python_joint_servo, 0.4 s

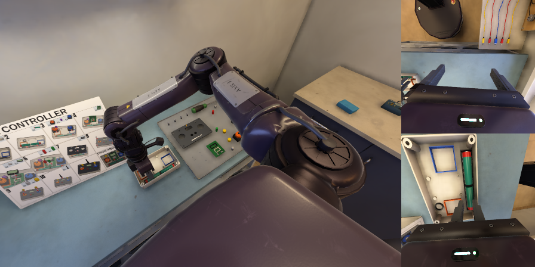R joints 89 26 -112 91 -70 6 75, 445 -103 43, -14 3 -99, -97 17 14, 20. L joints 149 68 -139 136 -81 19 137, 337 280 232, 0 0 -100, 24 97 0, 110. Torso joints 768. Base. Head -46 52. Camera 108 -53 652, 43 -45 -78, -72 -70 0
right.servo_j([1.548, 0.456, -1.948, 1.594, -1.219, 0.106, 1.309])
right.gripper.move(0.020)
left.servo_j([2.602, 1.181, -2.429, 2.382, -1.417, 0.324, 2.394])
left.gripper.move(0.110)
torso.move(0.768)
base.move(0.000, 0.000, 0.000)
head.move(-0.800, 0.900)

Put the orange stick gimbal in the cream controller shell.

right.servo_j([1.550, 0.457, -1.946, 1.593, -1.221, 0.109, 1.308])
